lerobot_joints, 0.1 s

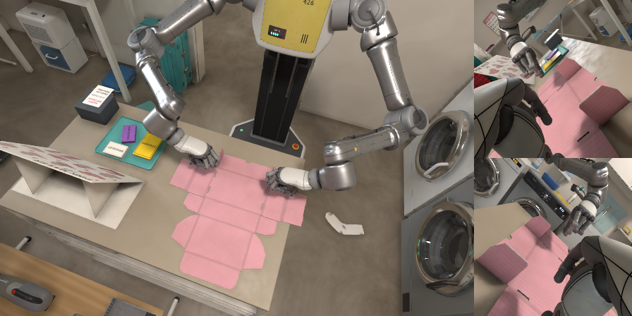R joints 45 51 -48 98 103 -53 -59, 626 -140 68, 13 25 -96, -5 97 24, 26, tips 15 22 122, 17 80 123, 7 47 80, -11 43 71. L joints 39 45 -39 100 93 -59 -54, 622 126 69, 13 -25 -96, 2 97 -25, 26, tips 15 -21 122, 17 -80 123, 7 -47 81, -11 -43 71. Torso joints 764. Base. Camera 1080 91 896, -53 -14 -84, -32 94 5
{"right_j1.pos": 44.5, "right_j2.pos": 50.6, "right_j3.pos": -48.4, "right_j4.pos": 98.0, "right_j5.pos": 102.5, "right_j6.pos": -53.0, "right_j7.pos": -59.4, "right_grip.pos": 25, "right_thumb_x.pos": 15.0, "right_thumb_y.pos": 21.6, "right_thumb_z.pos": 121.9, "right_index_x.pos": 16.7, "right_index_y.pos": 80.3, "right_index_z.pos": 123.4, "right_middle_x.pos": 6.9, "right_middle_y.pos": 47.1, "right_middle_z.pos": 80.5, "right_ring_x.pos": -10.7, "right_ring_y.pos": 43.5, "right_ring_z.pos": 71.2, "left_j1.pos": 38.7, "left_j2.pos": 45.1, "left_j3.pos": -39.4, "left_j4.pos": 100.1, "left_j5.pos": 93.0, "left_j6.pos": -58.7, "left_j7.pos": -53.6, "left_grip.pos": 25, "left_thumb_x.pos": 14.9, "left_thumb_y.pos": -21.2, "left_thumb_z.pos": 121.9, "left_index_x.pos": 16.7, "left_index_y.pos": -80.0, "left_index_z.pos": 123.5, "left_middle_x.pos": 6.6, "left_middle_y.pos": -47.4, "left_middle_z.pos": 80.5, "left_ring_x.pos": -10.6, "left_ring_y.pos": -43.2, "left_ring_z.pos": 71.2, "t1.pos": 764.2, "forward.pos": 0.0, "left.pos": 0.0, "turn_left.pos": 0.0}

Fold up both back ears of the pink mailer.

{"right_j1.pos": 47.8, "right_j2.pos": 44.9, "right_j3.pos": -47.3, "right_j4.pos": 84.0, "right_j5.pos": 105.1, "right_j6.pos": -57.5, "right_j7.pos": -67.6, "right_grip.pos": 25, "right_thumb_x.pos": 14.9, "right_thumb_y.pos": 21.5, "right_thumb_z.pos": 121.9, "right_index_x.pos": 16.7, "right_index_y.pos": 80.4, "right_index_z.pos": 123.4, "right_middle_x.pos": 6.9, "right_middle_y.pos": 47.1, "right_middle_z.pos": 80.4, "right_ring_x.pos": -10.7, "right_ring_y.pos": 43.5, "right_ring_z.pos": 71.3, "left_j1.pos": 42.9, "left_j2.pos": 40.8, "left_j3.pos": -39.1, "left_j4.pos": 86.9, "left_j5.pos": 96.0, "left_j6.pos": -61.4, "left_j7.pos": -62.1, "left_grip.pos": 26, "left_thumb_x.pos": 14.8, "left_thumb_y.pos": -21.1, "left_thumb_z.pos": 121.9, "left_index_x.pos": 16.8, "left_index_y.pos": -80.6, "left_index_z.pos": 123.4, "left_middle_x.pos": 6.5, "left_middle_y.pos": -47.6, "left_middle_z.pos": 81.1, "left_ring_x.pos": -10.6, "left_ring_y.pos": -43.2, "left_ring_z.pos": 71.3, "t1.pos": 764.2, "forward.pos": 0.0, "left.pos": -0.2, "turn_left.pos": 0.0}
